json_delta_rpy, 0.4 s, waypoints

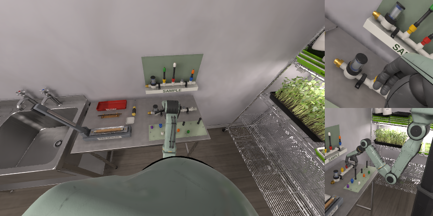R 543 211 158, 1 -1 -100, 88 48 1, 43, tips 19 25 148, 31 87 150, 8 87 150, -13 48 80. Base. Head 25 51. Camera 99 32 818, 57 27 -78, 42 -91 0

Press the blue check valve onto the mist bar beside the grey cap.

{"arm": {"position": {"x": -42.4, "y": 20.0, "z": -66.0}, "rotation": {"roll": 0.3, "pitch": 0.7, "yaw": 1.9}, "grip": 0.38, "thumb": {"thumb_x": 0.1, "thumb_y": 0.8, "thumb_z": -0.1}, "index": {"index_x": -0.2, "index_y": 0.8, "index_z": -0.6}, "middle": {"middle_x": 0.0, "middle_y": -0.2, "middle_z": -0.1}, "ring": {"ring_x": 0.0, "ring_y": -0.2, "ring_z": -0.4}}, "base": {"forward": 0.0, "left": 0.0, "turn_left": -0.1}, "head": {"pan": -0.1, "tilt": 0.0}}
